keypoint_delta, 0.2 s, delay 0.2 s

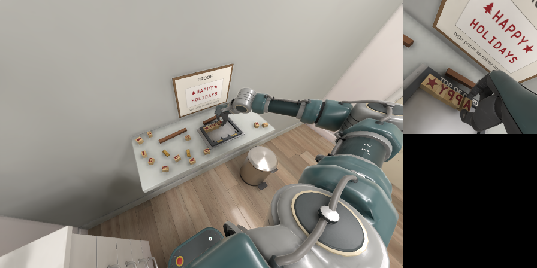R 100 496 499, 1 100 1, -46 0 89, 10, tips 15 30 124, 15 66 125, 7 45 63, -10 42 56, -22 42 50. Camera 1384, 0 77 64, 100 0 0

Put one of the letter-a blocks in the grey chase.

R498505500495501510504501492t501510497i502490498m500500500r500500500l501500500
